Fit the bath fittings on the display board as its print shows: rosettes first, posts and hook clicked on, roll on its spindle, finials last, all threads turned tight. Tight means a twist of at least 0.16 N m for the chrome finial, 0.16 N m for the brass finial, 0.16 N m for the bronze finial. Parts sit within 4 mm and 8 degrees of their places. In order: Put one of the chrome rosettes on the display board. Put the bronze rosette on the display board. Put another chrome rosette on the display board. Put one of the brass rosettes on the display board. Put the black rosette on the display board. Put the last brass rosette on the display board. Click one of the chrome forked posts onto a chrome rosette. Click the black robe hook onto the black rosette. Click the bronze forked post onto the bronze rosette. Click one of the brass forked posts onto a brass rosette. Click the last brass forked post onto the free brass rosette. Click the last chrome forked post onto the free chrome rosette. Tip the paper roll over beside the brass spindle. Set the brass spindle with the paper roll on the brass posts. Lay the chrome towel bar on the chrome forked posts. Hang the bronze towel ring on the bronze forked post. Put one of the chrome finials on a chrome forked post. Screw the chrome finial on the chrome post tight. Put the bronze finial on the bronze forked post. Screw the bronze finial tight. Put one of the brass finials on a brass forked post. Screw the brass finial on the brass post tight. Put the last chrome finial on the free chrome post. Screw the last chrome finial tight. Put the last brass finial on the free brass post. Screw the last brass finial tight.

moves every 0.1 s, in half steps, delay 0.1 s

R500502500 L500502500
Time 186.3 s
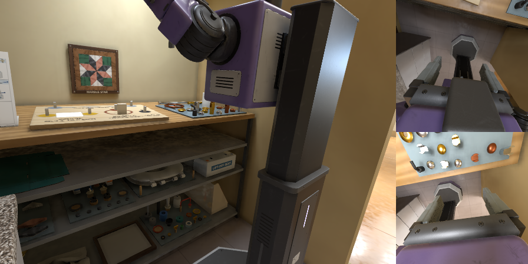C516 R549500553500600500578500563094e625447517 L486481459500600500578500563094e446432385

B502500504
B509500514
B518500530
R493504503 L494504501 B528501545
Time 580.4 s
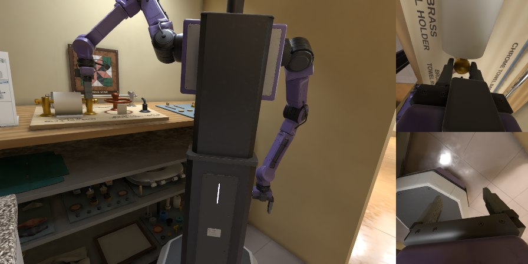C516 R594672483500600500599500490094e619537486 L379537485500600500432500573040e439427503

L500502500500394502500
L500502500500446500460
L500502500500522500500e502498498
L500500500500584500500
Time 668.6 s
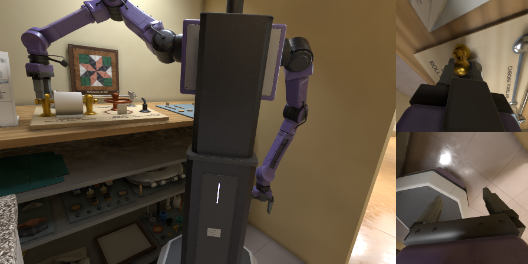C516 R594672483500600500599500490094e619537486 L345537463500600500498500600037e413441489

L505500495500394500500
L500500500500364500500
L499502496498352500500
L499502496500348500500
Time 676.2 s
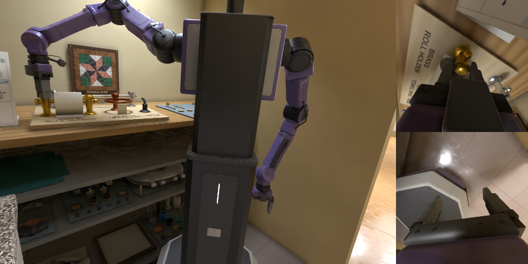C516 R594672483500600500599500490094e619537486 L345537462500600500410500544041e413444493

L500502500500522500500
L500502500500584500500e501494494
L500502500500626500500
L500502500500646500500
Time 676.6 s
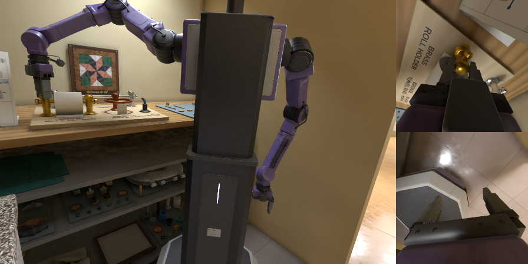C516 R594672483500600500599500490094e619537486 L345537462500600500425500566037e413444493

L502502498500650500500
L502502498502646500500e501484480
L503502496502606500500
L505502497502554500510
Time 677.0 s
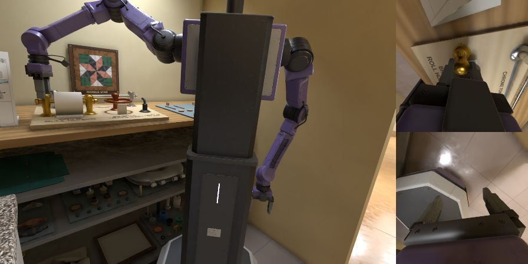C516 R594672483500600500599500490094e619537486 L345537463500600500492500600037e413442490

L505502495500478500503
L502502498500416500500
L500502498500374500500
L498502498500354500500
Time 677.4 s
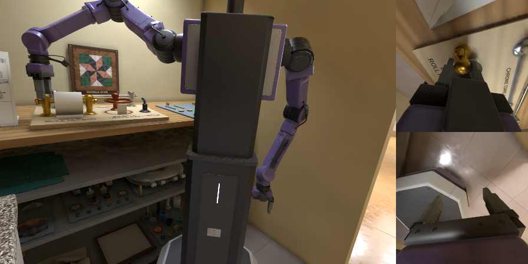C516 R594672483500600500599500490094e619537486 L346537462500600500476500597040e413442490

L498502498500348500500
L500502498500354500500
L500502500500392500500e500514516
L500502500500446500460
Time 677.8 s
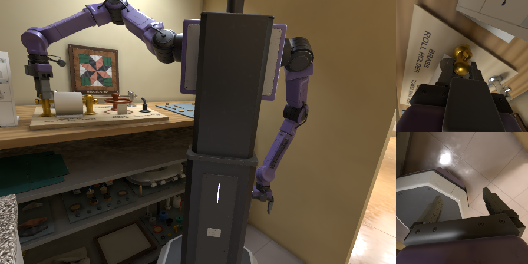C516 R594672483500600500599500490094e619537486 L345537462500600500410500544040e413444493

L500502500500522500500
L500502500500584500500
L500502500500626500500
L500502500500646500500e501486482
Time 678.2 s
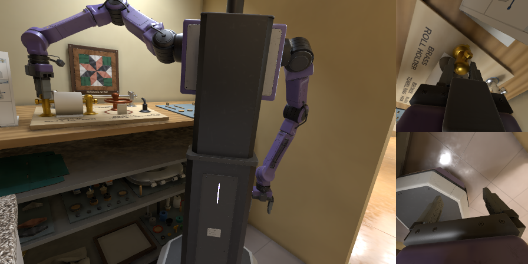C516 R594672483500600500599500490094e619537486 L345537462500600500424500566037e413444493

L502502498500652500500
L502502498500646500500
L505502497500606500500
L505502497500562500500
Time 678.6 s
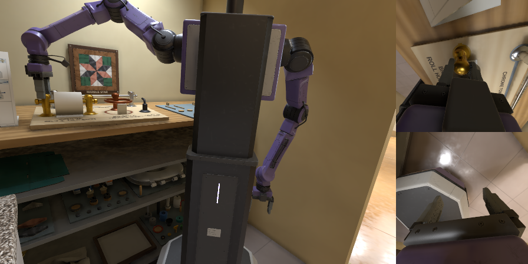C516 R594672483500600500599500490094e619537486 L345537463500600500485500599037e413442490

hold
hold
hold
hold
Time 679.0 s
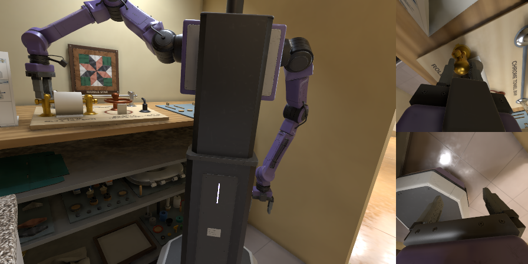C516 R594672483500600500599500490094e619537486 L345537463500600500503500600037e413441489

hold
L503500496500492498510
L503500496500452498503
L503500496500408500500
L500502498500370500500e500516524
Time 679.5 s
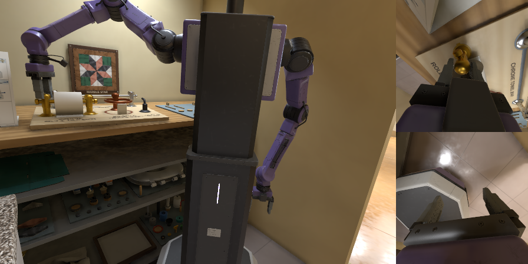C516 R594672483500600500599500490094e619537486 L345537462500600500492500600040e413441489

L498502498500354500500
L498502498500348500500
L498502500500354500500
L500502500500394500500
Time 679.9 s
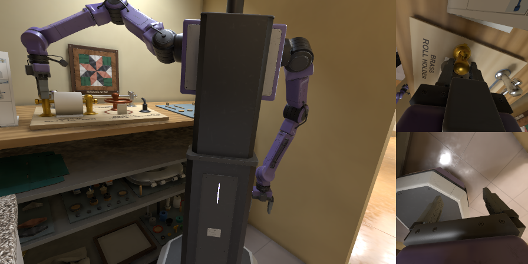C516 R594672483500600500599500490094e619537486 L345537462500600500424500565040e413444492

L502502500500446500460
L500502500500522500500
L498502502500584500500e501494494
L498502502500626500500
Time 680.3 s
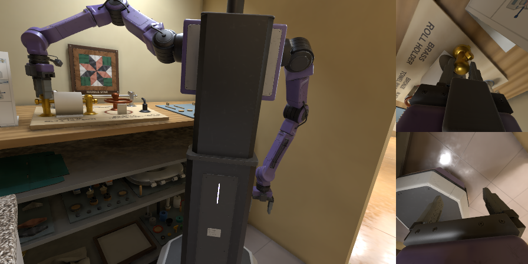C516 R594672483500600500599500490094e619537486 L345537462500600500414500551037e413444493

L500502502500646500500
L500502500502652500500
L502502500502646500500
L502502498502606500500e502488486
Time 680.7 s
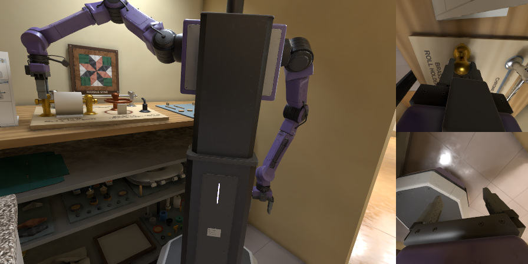C516 R594672483500600500599500490094e619537486 L345537462500600500476500597037e413442490

L502502498502554500510
L503502496502478500504
L503502496500416500500
L502502498500372500500
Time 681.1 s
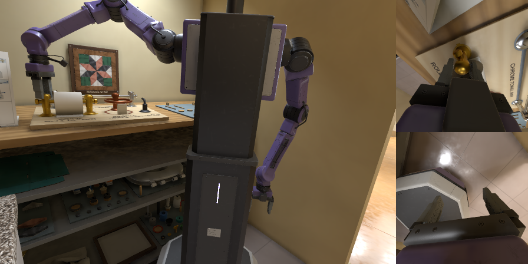C516 R594672483500600500599500490094e619537486 L345537462500600500484500599041e413442490

L500502500500354500500
L500502500500348500500
L500502500500356500500
L500502500500394498500e500514516
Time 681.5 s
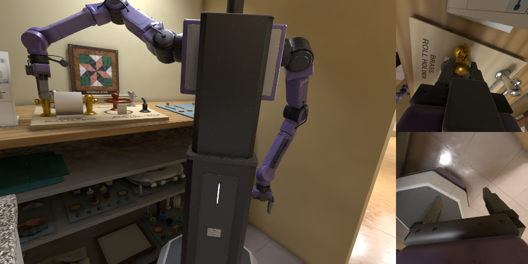C516 R594672483500600500599500490094e619537486 L345537462500600500424500565041e413444492

L500502500500446500460
L500502500500522500500
L498502502502584502500
L498502502502628500500
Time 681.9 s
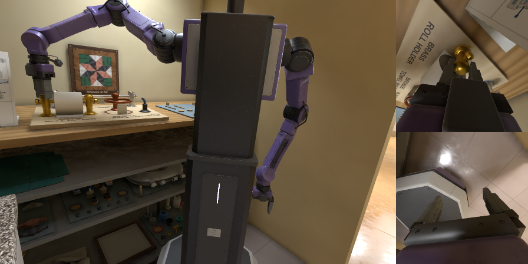C516 R594672483500600500599500490094e619537486 L345537462500600500414500551037e413445494

L498502500502646500500
L500502500500652502500e501484480
L500502500502644502500
L502502498502606500500
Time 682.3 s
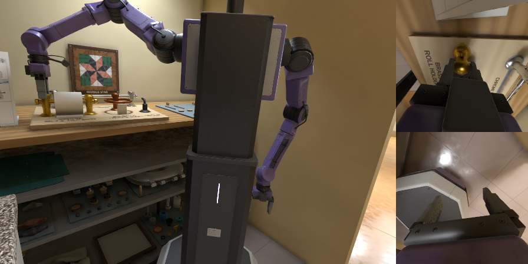C516 R594672483500600500599500490094e619537486 L345537462500600500477500597037e413442490

L502502498502554500510
L503502496500478500504
L502500498500416500500
L500500500500372500500e501516522
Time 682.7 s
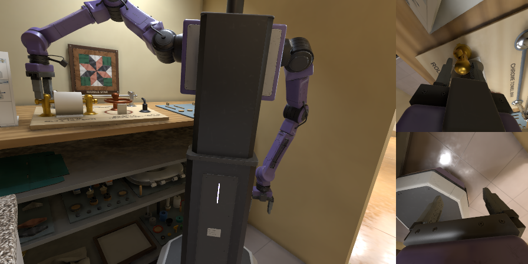C516 R594672483500600500599500490094e619537486 L345537462500600500484500599041e413442490

L500502500500354498500
L500502500500348498500
L500502500500356500500
L500502500500394500500
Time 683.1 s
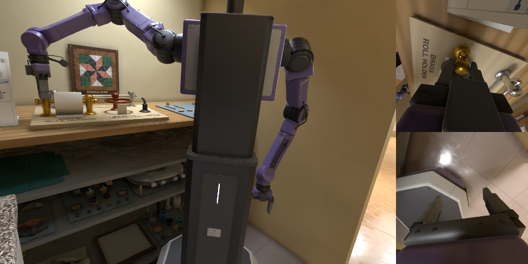C516 R594672483500600500599500490094e619537486 L345537462500600500418500558041e413444493

L500502500500446500460
L500502500500522500500e500500500
L498502502502584502500
L498502500502628502500
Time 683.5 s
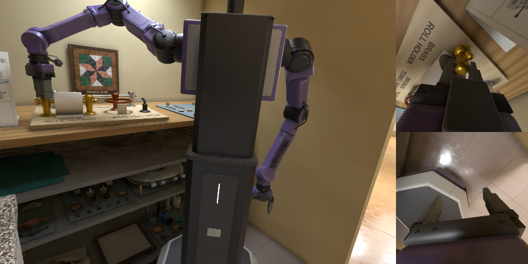C516 R594672483500600500599500490094e619537486 L345537462500600500414500551037e413445493

L498502500502646502500
L500502500502650502500e501484482
L500502500502644500500
L500502498502606500500
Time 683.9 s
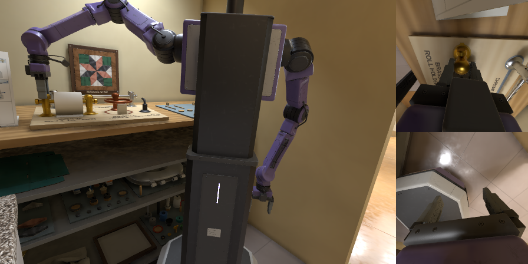C516 R594672483500600500599500490094e619537486 L345537462500600500467500594037e413443491

L502502498502554500510
L503502496502478500503
L502502498502416500500
L500502500500374500500
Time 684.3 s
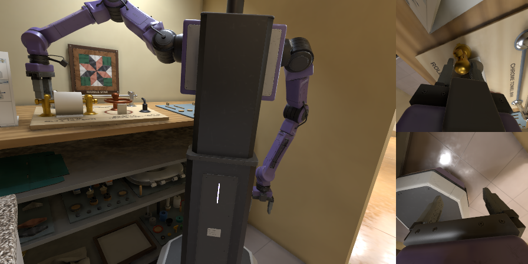C516 R594672483500600500599500490094e619537486 L345537462500600500484500599040e413442490

L500502500500354498500
L500502500500348498500e499518522
L500502500500354500500
L500502500500394500500
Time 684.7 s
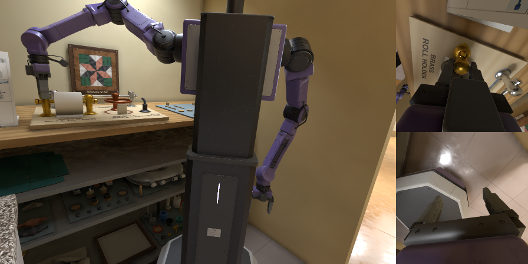C516 R594672483500600500599500490094e619537486 L345537462500600500424500565040e413444492

L500502500500446500460
L500502500500522500500
L498502500500584500500
L498502500500626502500e502486486
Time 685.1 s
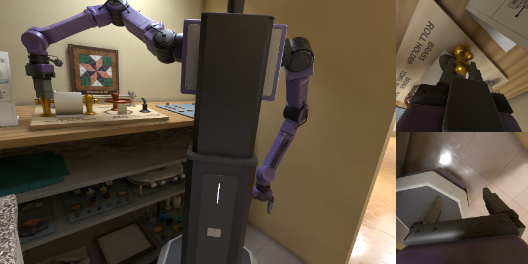C516 R594672483500600500599500490094e619537486 L345537462500600500410500544037e413445494

L498500500502646502500
L500500500502652500500
L500500500502646500500e501484482
L500500498500606500500
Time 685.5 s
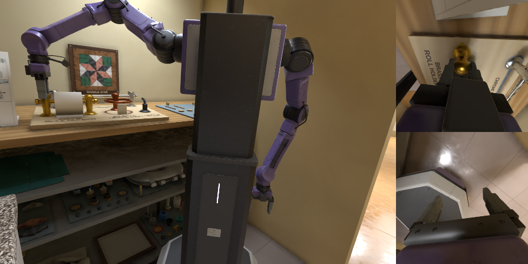C516 R594672483500600500599500490094e619537486 L345537462500600500467500594037e413443491

L500500498500554500510
L501500496500478500504
L502502498502416500500
L500502500500372500500
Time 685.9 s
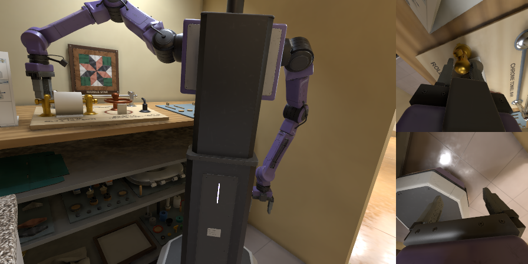C516 R594672483500600500599500490094e619537486 L345537462500600500485500599041e413442490

L500502500500354500500
L500502500500348500500
L500502500500356500500e501516520
L502502500500394500500
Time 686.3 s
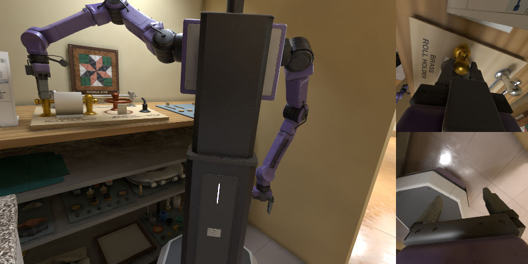C516 R594672483500600500599500490094e618537486 L345537462500600500418500558041e413444493

L500502500500446500460
L500502500500522500500
L498502502500584500500
L498502500500628500500
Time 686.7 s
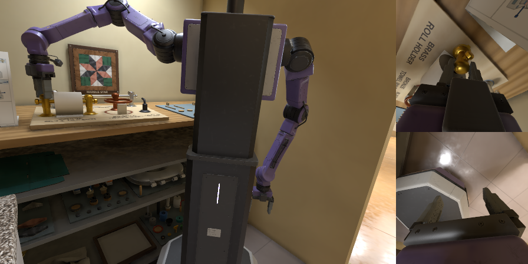C516 R594672483500600500599500490094e619537486 L345537462500600500414500551037e413445494

L498502500500646500500e501486482
L500502500502652500500
L500502500502644500500
L502502498500606500500
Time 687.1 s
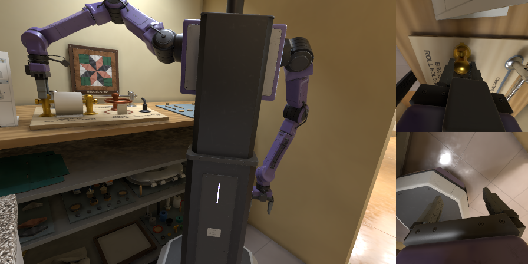C516 R594672483500600500599500490094e619537486 L345537462500600500467500594037e413443491

hold
L503502496500524500500
hold
hold
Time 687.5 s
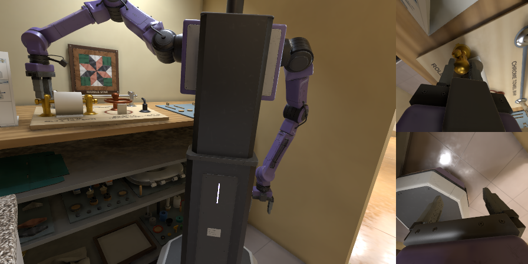C516 R594672483500600500599500490094e619537486 L345537463500600500503500600037e413442489

hold
L502502498
L500502498500494500510
L500502498500460500504
L500502498500420500500e500512516
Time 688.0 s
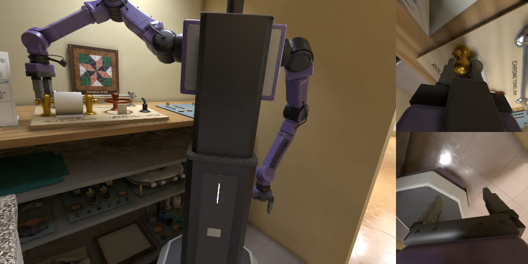C516 R594672483500600500599500490094e619537486 L345537462500600500499500600041e413442489

L500502500500388500500
L500502500500372500500
L500502500500368500500
L500502500500374500500
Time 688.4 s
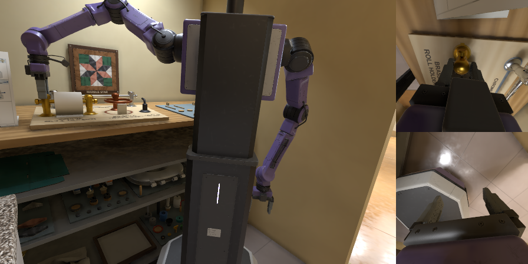C516 R594672483500600500599500490094e619537486 L345537462500600500447500585041e413443492

L502502500500408500500
L500502500500454500460
L500502500500522500500e500500502
L498502502502580502500
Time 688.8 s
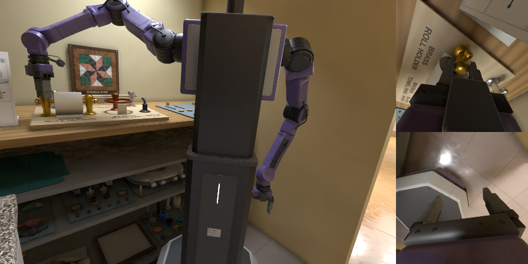C516 R594672483500600500599500490094e619537486 L345537462500600500415500553037e413445493

L498502502502620502500
L498502502502632502500
L498502502502600500500
L500502500502558500500
